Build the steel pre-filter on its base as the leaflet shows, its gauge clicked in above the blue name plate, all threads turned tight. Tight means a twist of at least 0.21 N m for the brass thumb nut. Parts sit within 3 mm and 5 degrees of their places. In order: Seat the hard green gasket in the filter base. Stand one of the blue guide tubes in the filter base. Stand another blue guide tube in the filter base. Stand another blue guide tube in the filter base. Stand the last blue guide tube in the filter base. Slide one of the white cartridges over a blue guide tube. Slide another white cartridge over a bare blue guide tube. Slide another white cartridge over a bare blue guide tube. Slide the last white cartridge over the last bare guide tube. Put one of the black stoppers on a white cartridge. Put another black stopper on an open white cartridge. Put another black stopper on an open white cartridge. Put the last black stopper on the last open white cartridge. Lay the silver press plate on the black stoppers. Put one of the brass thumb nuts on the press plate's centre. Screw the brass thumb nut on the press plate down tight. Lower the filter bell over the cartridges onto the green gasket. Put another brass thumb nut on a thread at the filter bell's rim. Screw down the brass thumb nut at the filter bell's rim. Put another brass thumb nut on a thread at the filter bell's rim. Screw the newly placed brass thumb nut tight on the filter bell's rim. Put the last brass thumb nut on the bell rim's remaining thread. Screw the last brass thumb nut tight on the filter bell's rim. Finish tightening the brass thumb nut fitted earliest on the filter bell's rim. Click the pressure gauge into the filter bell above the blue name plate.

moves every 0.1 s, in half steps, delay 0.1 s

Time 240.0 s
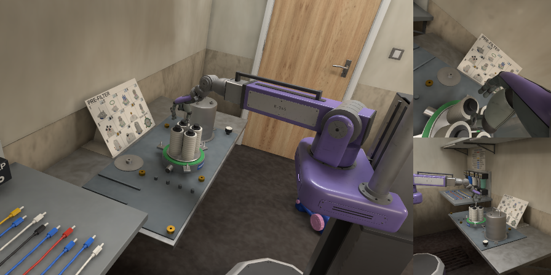C529 R484649547499600501411499546044t515518622i523577623m506577623r492531578l482532570e531596521

R387578454500490500500
R386582461500488500500
R385586468498488501500
R386590476499490503500
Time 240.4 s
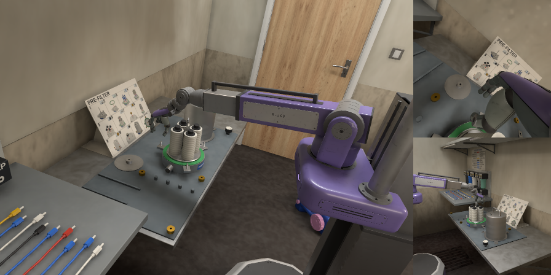C529 R462664539501600501409500541044t515518622i523577623m506577623r492531578l482532570e511608516

R390596488499490503500
R394600499500492500500
R406606509500494500500
R423610514
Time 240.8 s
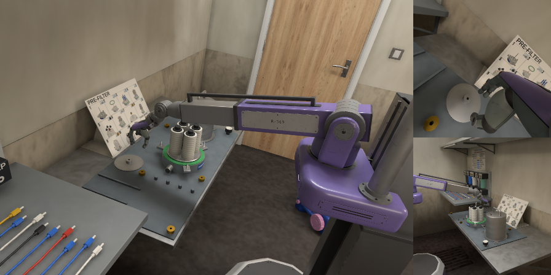C529 R441682537501600500406501535044t515518622i523577623m506577623r492531578l482532570e490624517

R451596513501498502500
R477574508
R495544502
R498518501
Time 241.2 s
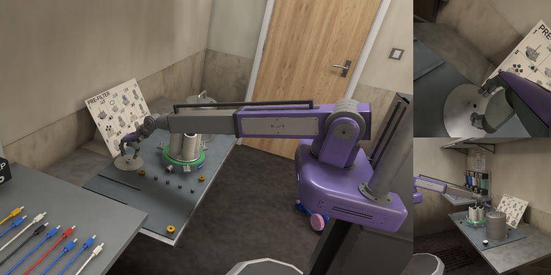C529 R432699539500600500406500534044t515518622i523577623m506577623r492531578l482532570e479640521

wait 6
R499504498
hold
hold
R497504499
R497508499
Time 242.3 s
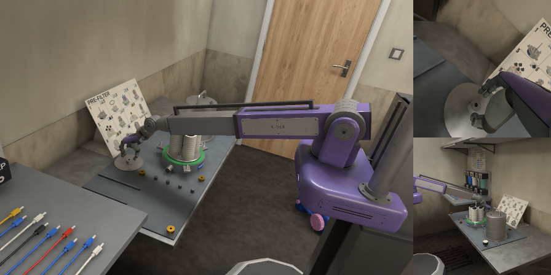C529 R432700539500600500406500534044t515518622i523577623m506577623r492531578l482532570e479642521

R499524498
R499540498t500502500i500499500m500498500
R499536498t500506500i500495500m500495500
R497518499t500509500i500492500m500492500
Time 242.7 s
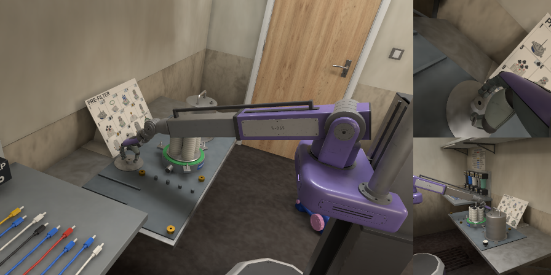C529 R432704539500600500406500534042t515519622i523576623m506576623r492531578l482532570e479645521

Rt500511500i500490500m500490500
Rt500511500i500489500m500489500
Rt500501500i500496500m500499500
Rt501510496i499496499m500496498r500500498l500500499
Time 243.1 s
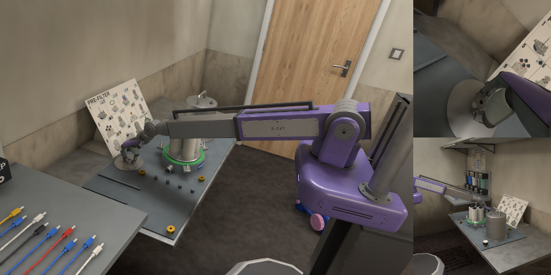C529 R432705539500600500406500534023t515528623i524566623m506567624r492531578l482532570e479646521

Rt503521491i499491497m500491495r500499496l501499497
Rt504528488i498487496m499486494l502499496
Rt503526489r500499496l502499496
Rt503527488i498485496m499485494r500499496l502500496
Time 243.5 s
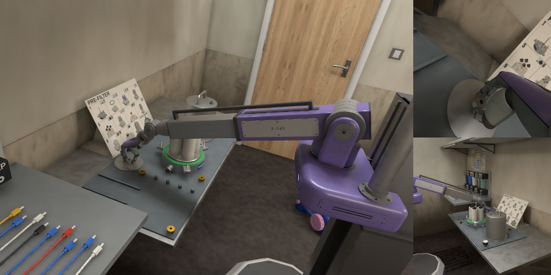C529 R432705539500600500406500534021t516530621i523566623m506566622r492530575l483531566e479647521

Rt501520493i499489498m500489497r500499496l501499496
Rt501519494i499490498r500499496l501499496
Rt501519493m500490496r500499496l500499496
Rr500499496
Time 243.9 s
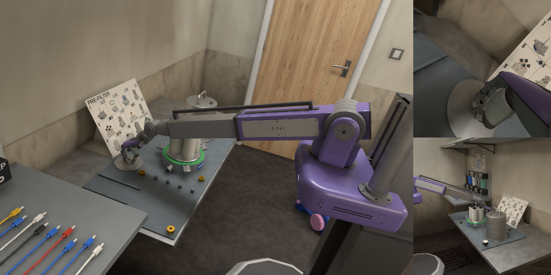C529 R432705539500600500406500534021t515529622i524565623m506566623r492529571l484530561e479647521

Rm500490496r500499496
Rr500500496l500501499
hold
hold
Rr500500497l500501499
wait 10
R502468499
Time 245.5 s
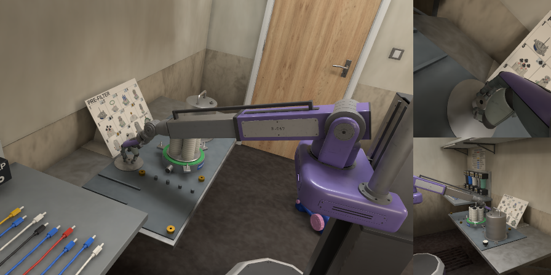C529 R432705539500600500406500534021t515529622i524565623m506566623r492528564l483531556e479647521

R510430502
R527394506t500520492i498489497m500489495r500501498
R543376509t501523491i498487497m500487495
R558372512t502526489i498486496m500486494
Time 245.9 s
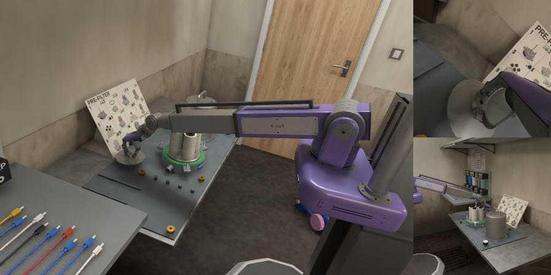C529 R435694540500600500406500534021t515530621i524565623m506566623r492528564l483531556e482636521

R566374510t503527489i498486496m499485494
R569380508
R572382509503500501500t505527488
R577384512
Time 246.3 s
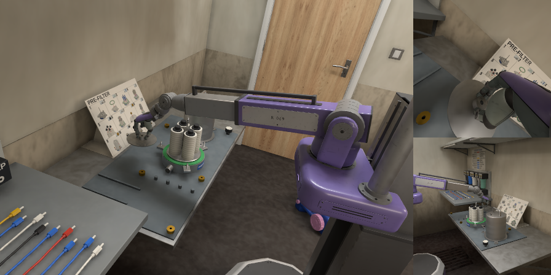C529 R448669542500600500406500534020t513530621i523564623m506566623r492529563l483531556e495614522

R583390514
R591400517
R600410523502500499500
R612428531
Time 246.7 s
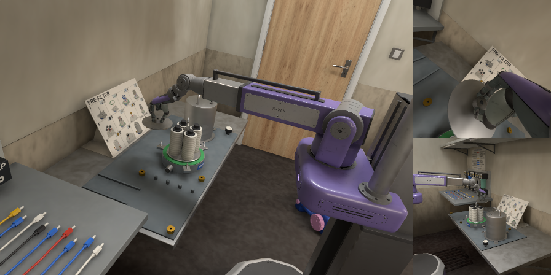C529 R465647545499600502406498534020t514530621i523565623m505566623r492529563l483531556e512596522

R618450535
R613482537
R597506536
R561530523
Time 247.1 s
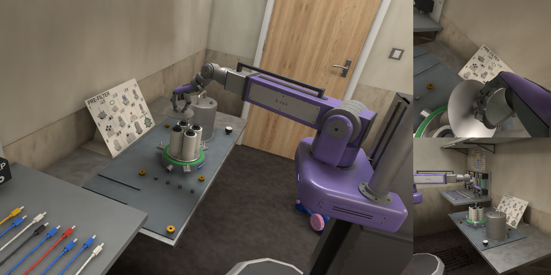C529 R488636552498600502406497534020t514530621i523565623m505566623r492529563l483531556e533587526

R529538511502500499500
R505528502
hold
hold
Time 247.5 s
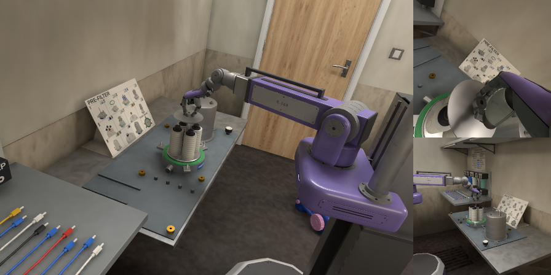C529 R496642555498600503406497534020t514530621i523565623m505566623r492529563l483531556e541591528

hold
hold
hold
R497502499499500498500i498485496m500484493
R497504497
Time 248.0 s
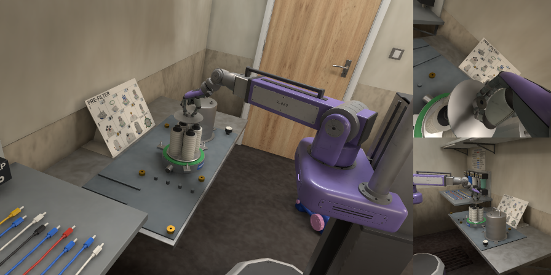C529 R496642555498600503406497534020t514530621i523565623m505566623r492529563l483531556e541591528

R497506497
R497510497
R497512499
R497512499
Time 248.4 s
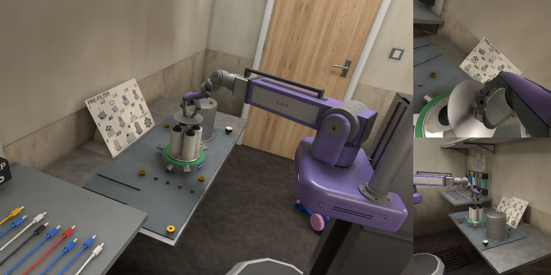C529 R496644555499600502406498534020t514530621i523565623m506566623r492529563l483531556e540592528

R499512498
R498512496
R497512497
R497512499
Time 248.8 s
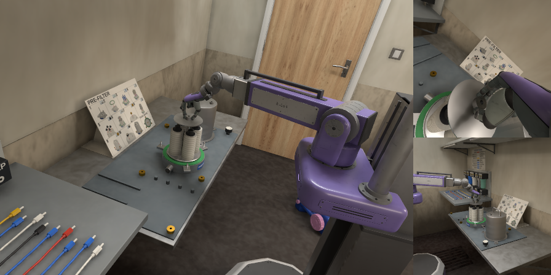C529 R496646555499600502406498534020t514530621i523565623m506566623r492529563l483531556e540594528

R497512499
R497512499
R497512497t505526489
R497514497
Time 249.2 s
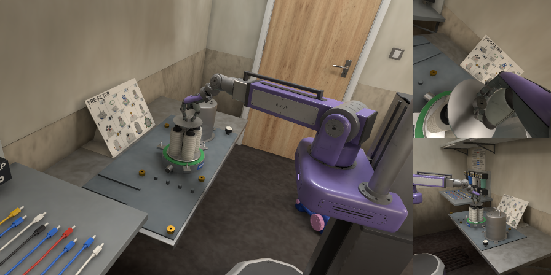C529 R496648555499600502406498534020t514530621i523565623m506566623r492529563l483531556e540596528

R497518497
R497514499
R499512498
R499512498
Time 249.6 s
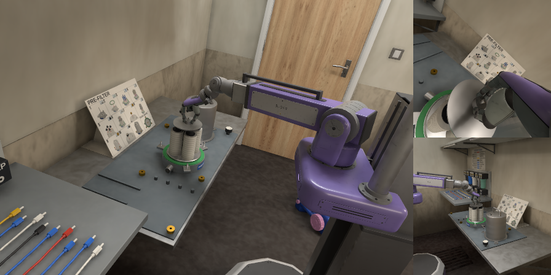C529 R496651555499600502406498534020t515530622i523565623m506566623r492529563l483531556e540598528

R497512499
R497512499
hold
hold
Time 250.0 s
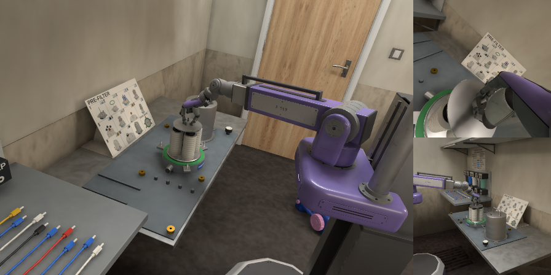C529 R496653555499600502406498534020t515530621i523565623m506566623r492529563l483531556e540600528

hold
R497500499
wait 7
Rt502520492i498489497m500489495
Rt500507498i499496499m500496499r500500499
Rt500499500i500501500m500501500r500500501
Rr499500500
Rm500501500r500500499
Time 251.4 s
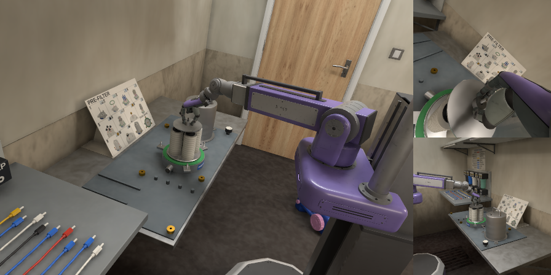C529 R496653555499600502406498534023t515528622i523566623m506567623r493529564l483531556e540600529

Rt500500499i500501500r500500499
Rt500497500i500503500m500503500r500500501
Rt500493500i500507500m500507500r500500503l500499504
R497504497t500491500i500508500m500509500r499501507l500500508
Rt500494500m500505500r499501505l500500505
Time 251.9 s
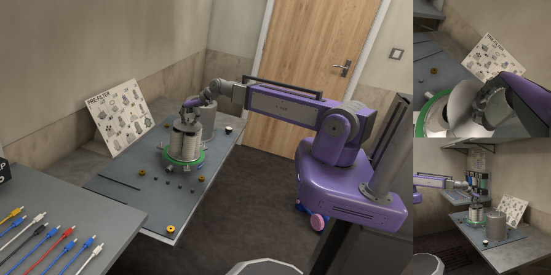C529 R496653555499600502406498534034t515523622i523572623m506573623r492529566l483531558e540600529

Rr499502509l500501508
Rl500501505
Rr500500505
Rr500501503l500501502
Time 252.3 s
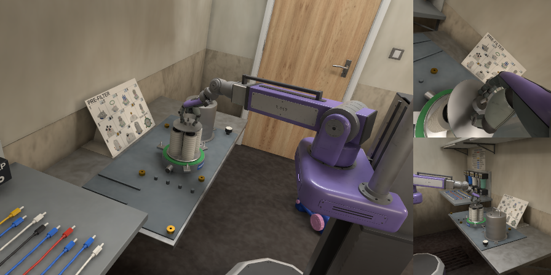C529 R496653555499600502406498534042t515519622i523576623m506576623r491531576l482532567e540600528

Rl500501504
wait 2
R499488498
R499474498
R497468497
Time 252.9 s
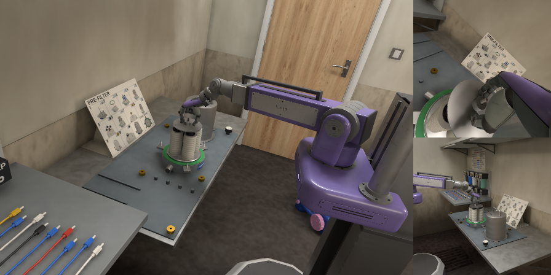C529 R496652555499600502406498534042t515519622i523576623m506576623r491532579l482533570e540599528

R497474497
R497486497
R497496499
hold
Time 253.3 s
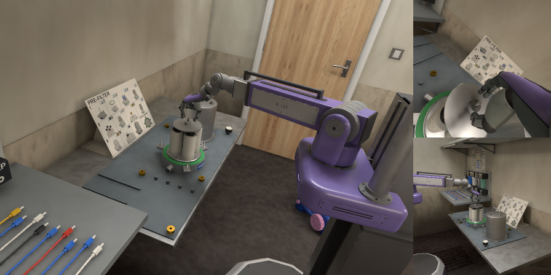C529 R496646555499600502406498534042t515519622i523576623m506576623r491532579l482533570e540595528

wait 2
Rt500499501i500502500
Rt500493502i499509500m500492497
Rt500484502i496518499m499478489
Rt500478500i495523496m500466473
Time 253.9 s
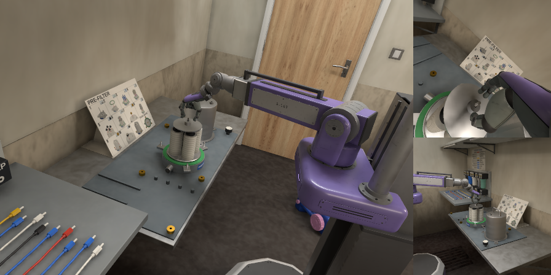C529 R496646555499600502406498534045t515517623i523579623m506574623r491532579l482533570e540595528

Rt500479499i494519496m500473472
Rt500486498m501484480
hold
Ri499501499m501496493
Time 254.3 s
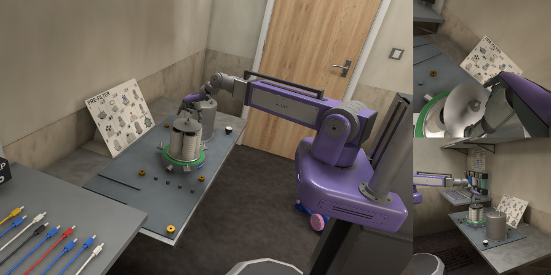C529 R496646555499600502406498534064t515493623i517602619m506540594r491532579l482533570e540595528

Ri499500500
R486504484500502500500t500503500i499497501
R469504459500508500500t500507500i499494502
R447510434500512500500t500510500i500491503
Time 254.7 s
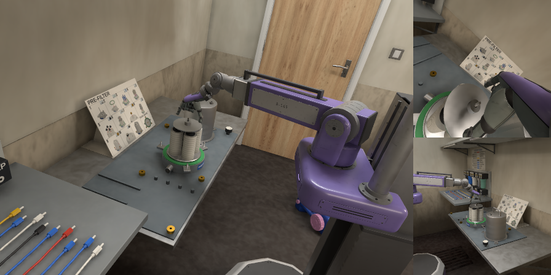C529 R496646554499600502406498534063t515491622i516603619m506536587r491532579l482533570e540595528

R430518417499514498500t500511500i500490503
R421536415497512499500t500511500i500490502
R420554424t500511500i500490502
R420570439498498501500t500510500i500489501
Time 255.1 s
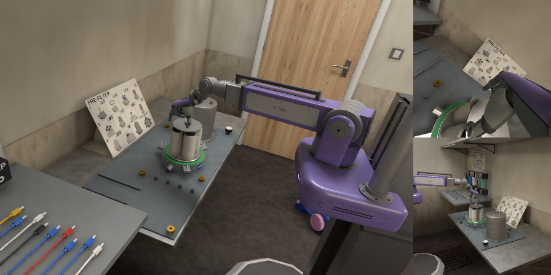C529 R484649540500600502409499542045t515504622i515591622m507536587r491532579l482533570e529597514

R420582448500492500500t500507500i500490501
R423588455498490501500t500506500i500496500
R425592459498490501500t500504500i500496500
R428594462498490501500t500504500i500498500
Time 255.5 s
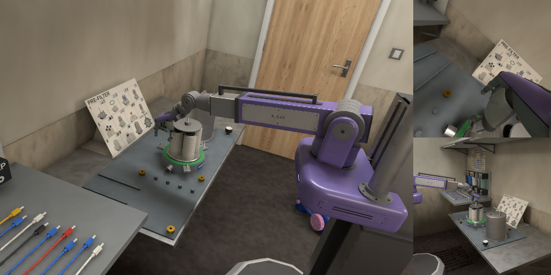C529 R468664529500600501408499539029t515514622i515580623m507536587r491532579l482533570e515610508

R433596462500492500500t500498500i500497500
R441602465500494500500t501508498i501487499m500499497r500499497l500499498
R450608467t500499500i500499500m499500500r500500499l500500501
R465602476t499500500i499500500l500500501
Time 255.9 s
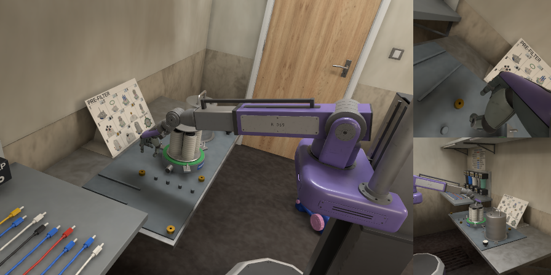C529 R455683522500600501406500534023t515517622i516575623m507536586r492532578l482532570e503626504

R483582486t499498501i499506500m500501501
R494554496
hold
hold
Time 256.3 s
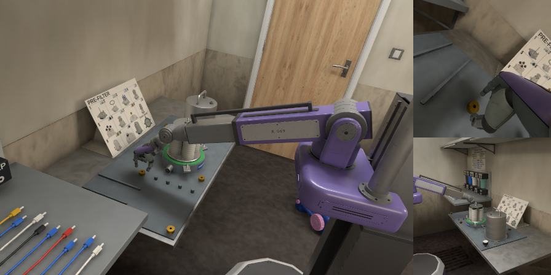C529 R451699519500600500406500534024t515517622i515576623m506537587r492532578l482532570e498640502

R499504498i500501500
hold
R499506498
R497516499
R497528499
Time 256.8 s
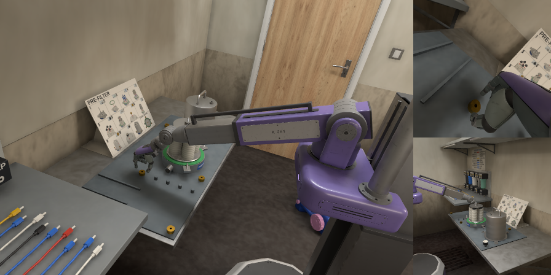C529 R451700519500600500406500534024t515518622i515577623m506537586r492532578l482532570e498641502

R497534499
R499530498
hold
hold
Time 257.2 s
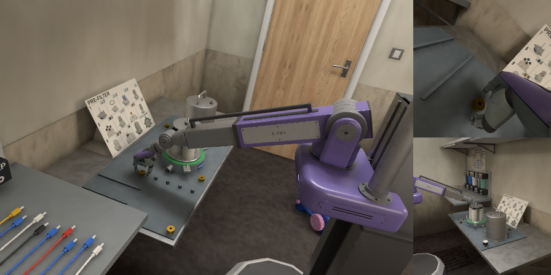C529 R451705519500600500406500534024t515518622i515577623m506537586r492532578l482532570e498645503

hold
Rt500504500i500497500
Rt500508500i500493500
Rt500510500i500490500
Rt500511500i500489500
